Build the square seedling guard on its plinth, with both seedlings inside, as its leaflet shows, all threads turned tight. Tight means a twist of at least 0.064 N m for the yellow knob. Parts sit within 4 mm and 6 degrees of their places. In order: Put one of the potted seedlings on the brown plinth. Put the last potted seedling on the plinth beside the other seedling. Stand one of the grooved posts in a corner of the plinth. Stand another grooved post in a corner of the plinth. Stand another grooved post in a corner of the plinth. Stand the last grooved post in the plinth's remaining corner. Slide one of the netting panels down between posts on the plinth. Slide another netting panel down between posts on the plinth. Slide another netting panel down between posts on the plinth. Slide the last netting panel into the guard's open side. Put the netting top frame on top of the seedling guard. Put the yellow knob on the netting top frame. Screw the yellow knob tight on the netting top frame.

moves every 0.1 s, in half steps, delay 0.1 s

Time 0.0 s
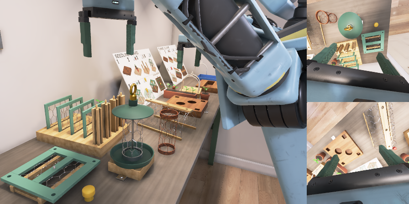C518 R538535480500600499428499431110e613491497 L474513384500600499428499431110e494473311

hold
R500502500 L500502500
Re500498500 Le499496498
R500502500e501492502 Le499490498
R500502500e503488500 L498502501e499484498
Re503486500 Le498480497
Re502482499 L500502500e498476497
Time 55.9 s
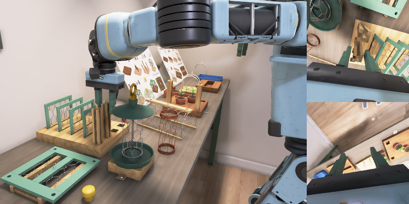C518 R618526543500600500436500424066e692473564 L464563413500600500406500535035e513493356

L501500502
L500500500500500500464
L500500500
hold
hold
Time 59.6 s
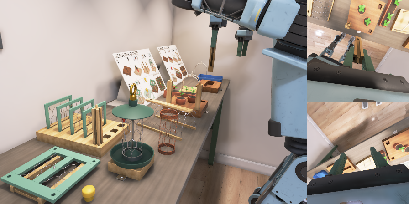C518 R618526543500600500436500424066e692473563 L572514505500600499539501592021e531469444

L536588532502516499500e520546537
L513600513e500552516
L504598502e494552506
L502590499e495548503
L500566500
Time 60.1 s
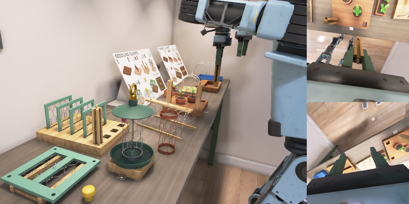C518 R618526543500600500436500424066e692473563 L579541511500600500548500588021e533483449

L499542498
L499520498
hold
hold
hold
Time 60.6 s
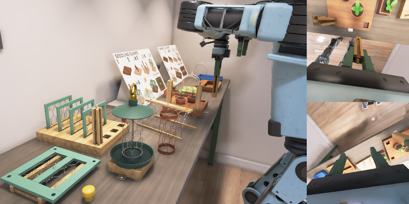C518 R618526543500600500436500424066e692473563 L579546510500600500548500588021e532486449

hold
B502498502
L500500500 B509491510
B518483519
B524477525
B525476527
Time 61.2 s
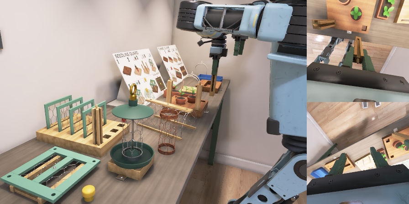C518 R612526551500600500439500420066e685473575 L574546516500600500543500590021e531486453

B522479524
B515486516
hold
hold
hold
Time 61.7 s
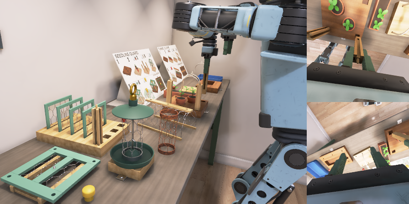C518 R605526560500600500443500418066e677473587 L569546523500600500539500592021e529486458

hold
hold
hold
hold
hold
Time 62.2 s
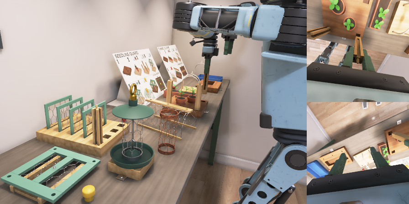C518 R605526559500600500443500418066e677473587 L569546523500600500539500592021e529486457

L501518497
L499536498
L499538498
L499528498
L502514499
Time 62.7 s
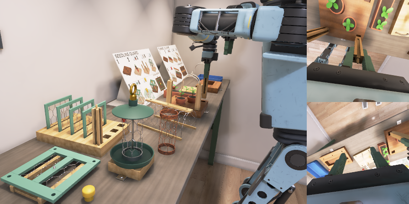C518 R605526559500600500443500418066e677473587 L569553522500600500539500592021e529490457

L500504500
hold
hold
L499508503
L497514504501498502500
L497516504
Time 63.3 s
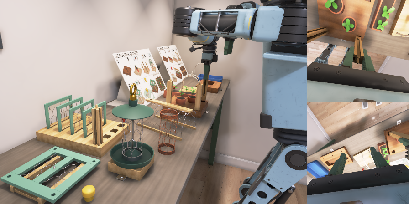C518 R605526559500600500443500418066e677473587 L569555523500600500539500592021e529491458

L499516503
L500520500
L500524500
L500524500
L500524500
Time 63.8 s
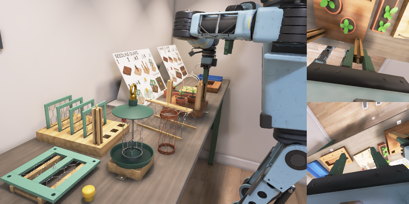C518 R605526559500600500443500418066e677473587 L569561523500600500538500592021e530495458

L500514500
hold
hold
L500502500502500499514
hold
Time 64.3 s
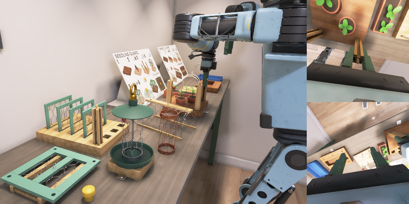C518 R605526559500600500443500418066e677473587 L569563523500600501538499592027e529496458

hold
hold
L500488500
L500466500
L497442499e496460497
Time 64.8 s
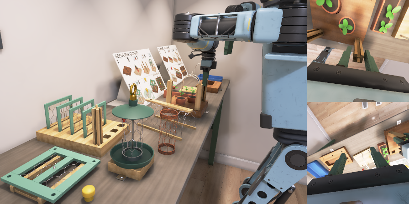C518 R605526559500600500443500418066e677473587 L569560523500600501538499592035e529494458

L496420497
L482424480498492501500
L457452452497482499500
L438478430499474498500
L430492423500470500500e447490412
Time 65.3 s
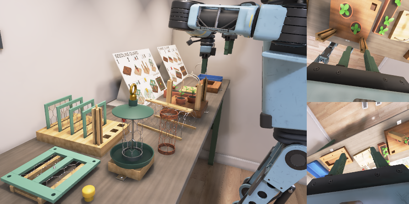C518 R605526559500600500443500418066e677473587 L560545514500600501527499596035e522485447

L429500421500470500500e453492412
L431504420500470500500e460496406
L431504420497470499500e466500405
L429500421497470499500e472498405
L429504421498470501500e478502404
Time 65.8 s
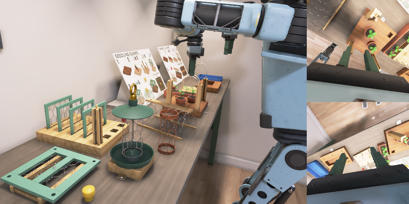C518 R605526559500600500443500418066e677473587 L541545492500600500498500600035e511484421

L430502423500472500500e485502403
L430500423500472500500e494500403
L431502420498470501500
L429502421498470501500
L431506420499470498500
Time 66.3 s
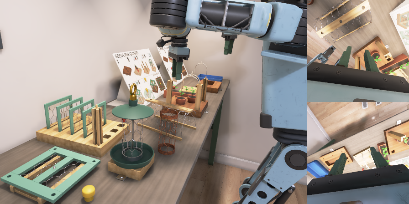C518 R605526559500600500443500418066e677473587 L522546470500600501470499595035e509485394

L429502421500470500500
L430500423498470501500e517500421
L432502422498470501500e519498429
L430500423498470501500e523502431
L429502421500472500500e524506440
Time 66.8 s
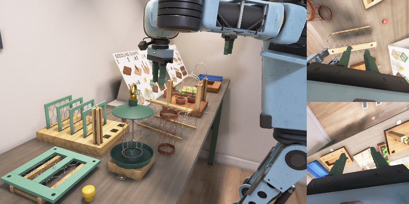C518 R605526559500600500443500418066e677473587 L503546449500600500444500583035e514487373

L429500421500472500500
L431504420498470501500
L431502420498470501500
L432502422500470500500
L430502423500470500500
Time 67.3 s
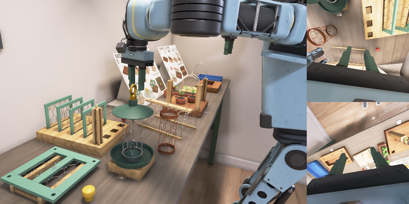C518 R605526559500600500443500418066e677473587 L483547427501600501423500564035e521488359

L429500421498470501500
L431502420498470501500
L435502425498472501500e506496490
L439502432499474503500
L450500446501480502500
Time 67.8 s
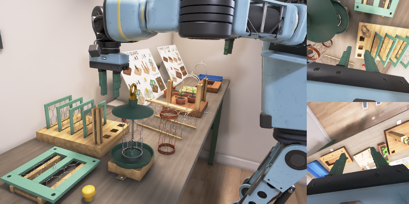C518 R605526559500600500443500418066e677473587 L465547406500600500409500541035e523489356

L467500463500486500500
L481500478498492501500
hold
hold
L501500502500500500500
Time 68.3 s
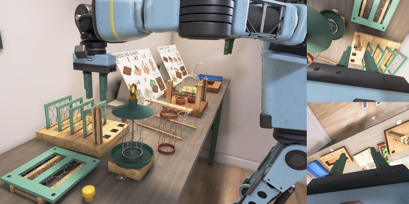C518 R605526559500600500443500418066e677473587 L460547401500600500406500535035e523489356

L500500500
L499510503
L498526505
L498538505
L498542505
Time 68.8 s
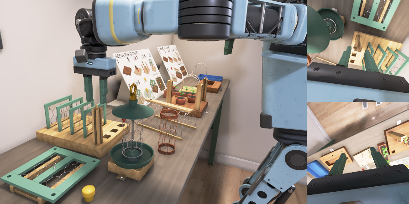C518 R605526559500600500443500418066e677473587 L460552401500600500406500535035e522490357

L499542503
L500540500
L500536500
L498530501
L500522500
